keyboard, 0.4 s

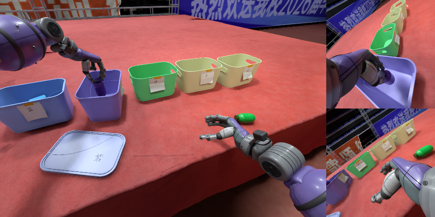R 156 379 360, -84 39 37, 40 0 91, 80, tips 15 -1 124, 21 94 125, 4 94 125, -13 95 122. L -284 289 561, 0 100 0, -54 0 -84, 19, tips 15 -29 124, 24 -64 125, 6 -63 125, -10 -43 56. Camera 476, 0 63 78, 100 0 0

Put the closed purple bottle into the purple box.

L> a1 f72 x15
